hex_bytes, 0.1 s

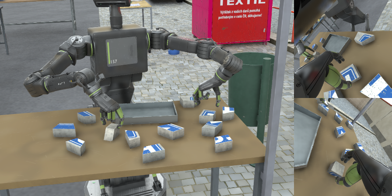R -170 644 1379, -1 100 0, 91 1 -41, 56, tips 15 11 124, 23 82 125, 6 82 126, -10 40 66, -21 39 59. L 253 618 1510, 0 100 1, 92 0 -39, 72, tips 15 -4 124, 24 -90 125, 6 -90 125, -10 -40 66, -21 -39 60. Base. Camera 705, -1 36 93, 100 3 0

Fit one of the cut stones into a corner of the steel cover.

8058078318008008007A57FF84C8008007BF8008007C88018008008008008008008008008008008008003FD800800800800800800800800800800800800800800800800800800
